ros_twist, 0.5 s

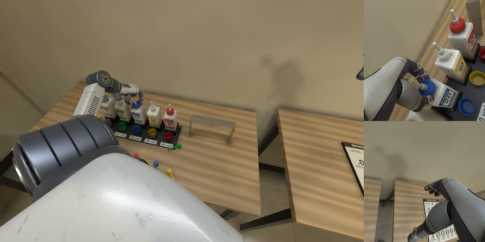R 624 -26 574, 0 0 -100, 100 0 0, 96, tips 15 -12 123, 21 106 124, 4 106 125, -13 107 122, -28 104 102. L 352 619 181, 2 1 -100, -100 10 -2, 30, tips 15 -23 124, 24 -68 125, 6 -69 125, -10 -41 57, -22 -41 51. Base. Head 44 52. Camera 103 52 774, 44 42 -79, 69 -72 0

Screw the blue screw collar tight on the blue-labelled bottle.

right_twist: {linear: {x: 0.000, y: 0.000, z: 0.000}, angular: {x: 0.00, y: 0.00, z: 0.00}}
right_gripper: {position: 0.096}
right_thumb: {thumb_x: 0.000, thumb_y: 0.000, thumb_z: 0.000}
right_index: {index_x: 0.000, index_y: 0.000, index_z: 0.000}
right_middle: {middle_x: 0.000, middle_y: 0.000, middle_z: 0.000}
right_ring: {ring_x: 0.000, ring_y: 0.000, ring_z: 0.000}
right_little: {little_x: 0.000, little_y: 0.000, little_z: 0.000}
left_twist: {linear: {x: -0.001, y: 0.001, z: 0.001}, angular: {x: 0.00, y: -0.01, z: -1.26}}
left_gripper: {position: 0.014}
left_thumb: {thumb_x: 0.000, thumb_y: -0.014, thumb_z: -0.008}
left_index: {index_x: -0.001, index_y: 0.007, index_z: -0.002}
left_middle: {middle_x: -0.001, middle_y: 0.007, middle_z: -0.003}
left_ring: {ring_x: 0.000, ring_y: -0.004, ring_z: -0.002}
left_little: {little_x: 0.000, little_y: 0.000, little_z: 0.000}
cmd_vel: {linear: {x: 0.000, y: 0.000}, angular: {z: 0.000}}
head: {pan: 0.00, tilt: 0.00}
